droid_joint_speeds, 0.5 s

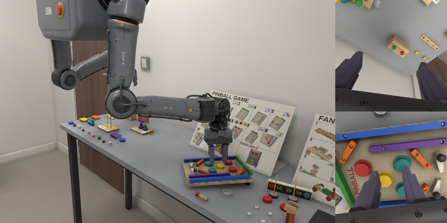R joints -12 -1 33 101 -29 -85 -56, 317 -429 77, 3 -8 -100, -80 60 -7, 39. L joints -3 4 4 120 4 -104 19, 434 302 251, 22 7 -97, -43 90 -3, 94. Torso joints 615. Base. Camera -486 -938 536, 68 67 -28, 71 -71 3

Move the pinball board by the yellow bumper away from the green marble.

[0.11, 0.20, -0.13, -0.21, -0.48, 0.08, -0.55, 0.59, 0.00, 0.00, 0.00, 0.00, 0.00, 0.00, 0.00, 0.00, 0.000, 0.000, 0.000, 0.000]
